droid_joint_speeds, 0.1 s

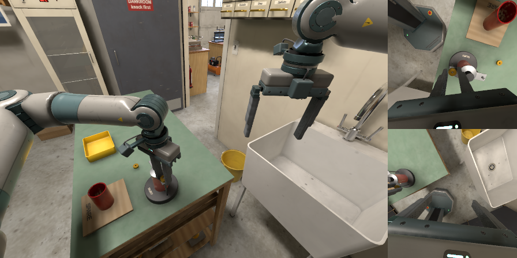R joints 120 42 -92 115 -62 97 -106, 487 -188 1180, 0 0 -100, 0 -100 0, 128. L joints 95 37 -88 130 -84 91 -116, 450 131 995, 0 0 -100, 49 87 0, 31. Torso joints 699. Base. Camera 143 6 1439, 80 6 -60, 7 -100 0

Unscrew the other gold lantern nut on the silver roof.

[0.00, 0.00, 0.00, 0.00, 0.00, 0.00, 0.00, 0.00, -0.11, 0.00, 0.10, 0.01, -0.04, 0.08, -1.81, 0.76, 0.002, 0.000, 0.000, 0.00]
